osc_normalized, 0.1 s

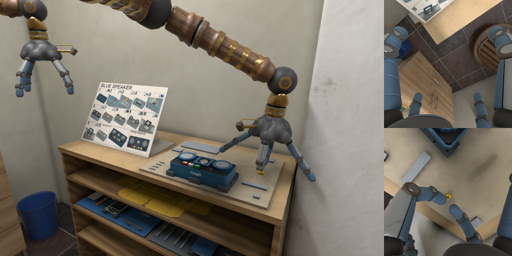R 649 -533 39, 3 10 -99, 98 -21 1, 14, tips 0 -17 163, 146 0 158, 0 17 163, -146 0 158. L 610 296 262, 0 0 -100, 0 -100 0, 195, tips 0 110 179, 110 0 179, 0 -110 179, -110 0 179. Camera -52 -509 373, 91 29 -29, 30 -95 1

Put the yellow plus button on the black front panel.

[0.000, -0.004, -0.051, 0.010, -0.007, -0.014, 0.85, 0.000, 0.000, 0.000, 0.000, 0.000, 0.000, 0.000, 0.000, 0.000, 0.000, 0.000, 0.000, 0.000, 0.002, -0.001, 0.000, 0.000, 0.000, -1.00, 0.000, 0.000, 0.000, 0.000, 0.000, 0.000, 0.000, 0.000, 0.000, 0.000, 0.000, 0.000]
